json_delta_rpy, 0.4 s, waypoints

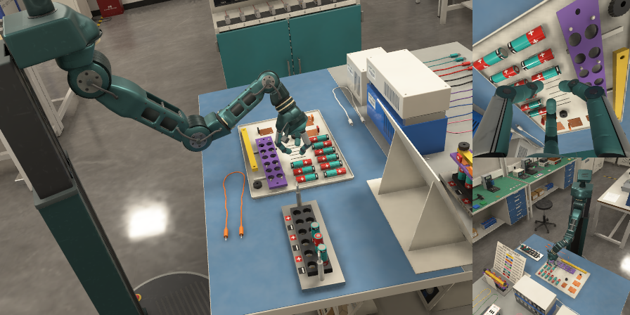R 583 -130 78, 10 12 -99, -28 96 9, 31, tips 0 -24 153, 20 12 152, -20 12 152. Base. Camera 38 -1156 880, 26 78 -57, 89 -42 -18

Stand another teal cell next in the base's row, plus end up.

{"arm": {"position": {"x": -0.3, "y": -0.6, "z": -0.4}, "rotation": {"roll": 0.0, "pitch": -0.1, "yaw": 0.0}, "index": {"index_x": 0.4, "index_y": 0.1, "index_z": 0.1}, "middle": {"middle_x": -0.3, "middle_y": 0.0, "middle_z": 0.1}}, "base": {"forward": -0.5, "left": 0.0, "turn_left": -4.0}}
